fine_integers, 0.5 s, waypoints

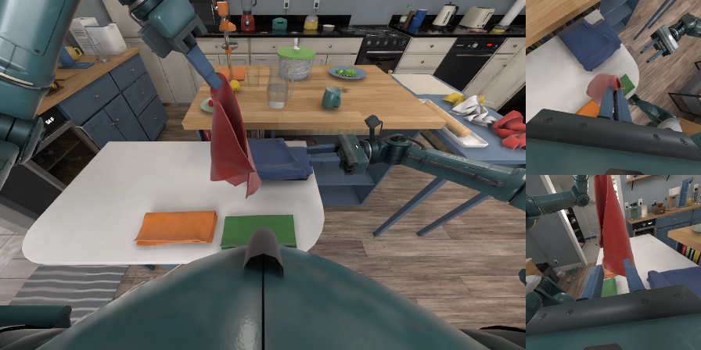R 457 -134 1078, 1 99 -10, 100 -1 1, 36. L 464 96 1267, 21 -42 -88, -78 -62 11, 4. Base. Head 0 49. Camera 108 0 1400, 66 0 -75, 0 -100 0
45736,-13412,107806,-12830,-12876,-11721,3553,46431,9586,126731,25286,-11764,5414,443,0,0,0,10,8516

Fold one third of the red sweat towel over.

43233,-8924,107133,-12771,-12915,-11672,3553,46413,9604,126762,25270,-11797,5428,0,0,15,0,13,8510
